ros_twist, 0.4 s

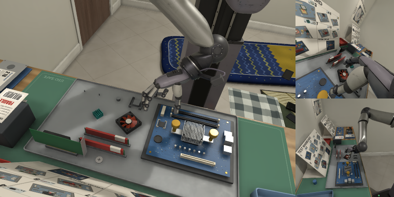R 445 -285 916, 37 -12 -92, -2 -99 13, 70, tips 13 -2 105, 20 81 106, 6 81 105, -8 34 55. Base. Camera 832 -347 1361, -69 4 -73, 0 100 6

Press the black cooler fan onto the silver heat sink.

twist: {linear: {x: -0.026, y: -0.078, z: -0.032}, angular: {x: -0.31, y: 0.12, z: 0.55}}
gripper: {position: 0.072}
thumb: {thumb_x: 0.000, thumb_y: 0.000, thumb_z: 0.000}
index: {index_x: 0.000, index_y: 0.000, index_z: 0.000}
middle: {middle_x: 0.000, middle_y: 0.000, middle_z: 0.000}
ring: {ring_x: 0.000, ring_y: 0.000, ring_z: 0.000}
cmd_vel: {linear: {x: 0.000, y: 0.000}, angular: {z: 0.000}}
